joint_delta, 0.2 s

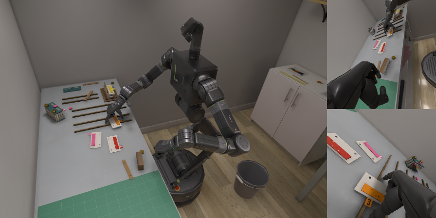R joints 30 28 -44 106 15 -80 43, 477 -127 840, 0 0 -100, 100 7 0, 72, tips 15 -12 123, 15 106 123, 6 44 74, -10 40 66, -21 39 60. L joints -13 59 27 117 88 -82 -35, 329 381 965, -1 0 -100, -64 77 0, 13, tips 17 -27 106, 17 -67 108, 6 -43 74, -10 -40 66, -21 -39 60. Torso joints 336. Base. Camera 653 1018 1811, -34 -72 -61, -92 39 6

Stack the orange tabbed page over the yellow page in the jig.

R498503499502498507497488t500508501i500485502m500500500r500500500l500500500 L500500500500500500500501t500501501i500500500m500500500r500500500l500500499
